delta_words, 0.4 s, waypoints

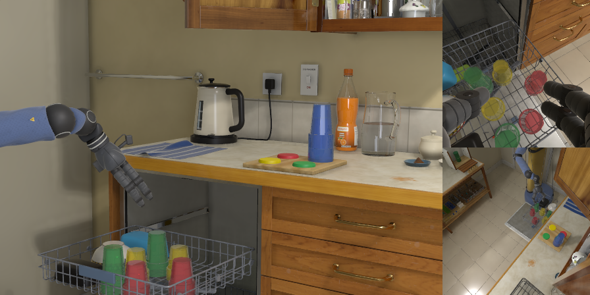R -235 409 1950, 55 80 22, 37 0 -93, 71, tips 0 -47 176, 15 46 178, -15 46 178. Base. Camera 694, 0 14 99, 100 -1 0

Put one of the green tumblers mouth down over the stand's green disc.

R left 81 down 116 near 15 cw 3 close 1t500500500i500500500m500500500
